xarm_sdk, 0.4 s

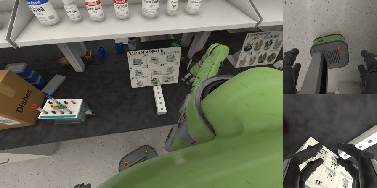R 382 -547 1091, 24 13 -96, -45 89 1, 30, tips 19 -23 147, 18 23 147, -18 23 146, -18 -23 146. L 98 435 694, -7 -28 -96, 97 -26 0, 126, tips 18 74 147, 18 -74 147, -18 -74 147, -18 74 147. Base. Head -28 58. Camera 93 -33 1679, 47 -25 -85, -47 -88 0
right.set_servo_cartesian([381.6, -546.6, 1090.9, 179.4, 15.8, -153.5])
right.set_gripper_position(199)
right.move_thumb(18.6, -22.7, 146.8)
right.move_index(18.4, 22.9, 146.5)
right.move_middle(-18.4, 22.6, 146.4)
right.move_ring(-18.4, -23.0, 146.3)
left.set_servo_cartesian([97.5, 435.0, 694.3, 179.8, 17.0, 75.0])
left.set_gripper_position(850)
left.move_thumb(18.4, 74.0, 146.6)
left.move_index(18.4, -74.1, 146.5)
left.move_middle(-18.4, -74.1, 146.5)
left.move_ring(-18.4, 74.0, 146.6)
base.move(0.0, 0.0, 0.0)
head.move(-27.9, 57.9)

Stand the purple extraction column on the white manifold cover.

right.set_servo_cartesian([316.9, -656.1, 1067.8, 180.0, 15.4, -170.2])
right.set_gripper_position(202)
right.move_thumb(18.6, -22.8, 146.8)
right.move_index(18.4, 22.8, 146.6)
right.move_middle(-18.4, 22.0, 146.3)
right.move_ring(-18.4, -22.7, 146.2)
left.set_servo_cartesian([97.5, 435.1, 694.3, 179.9, 17.1, 75.0])
left.move_ring(-18.4, 74.1, 146.5)
base.move(-0.1, 0.0, 0.0)
